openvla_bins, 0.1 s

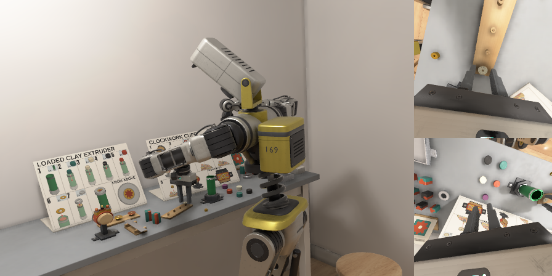R 108 53 1955, 7 98 19, -42 21 -88, 19. L -95 268 1794, 8 98 20, -83 -4 55, 32. Base. Camera 645, -8 -98 -20

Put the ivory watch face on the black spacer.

128 128 128 128 128 128 43 128 128 128 128 128 128 75 128 128 128
